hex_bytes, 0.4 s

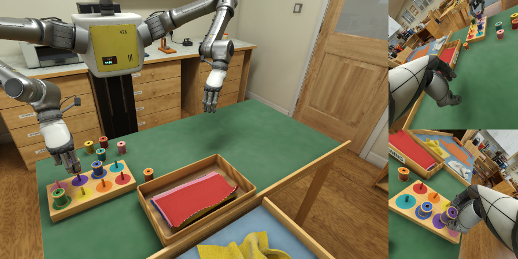R -370 491 528, -1 100 0, 54 0 -84, 23, tips 15 29 134, 26 72 136, 7 66 134, -11 47 60. L 79 424 837, 0 100 0, 30 0 95, 50, tips 13 -18 134, 25 -84 135, 7 -83 135, -11 -84 131. Base. Camera 1360, 2 55 84, 100 -4 0

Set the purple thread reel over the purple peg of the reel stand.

7FE81784680780E80EEC9800800800800800800800800800800800800800800800800800800857800800800800800800800800800800800800800800800
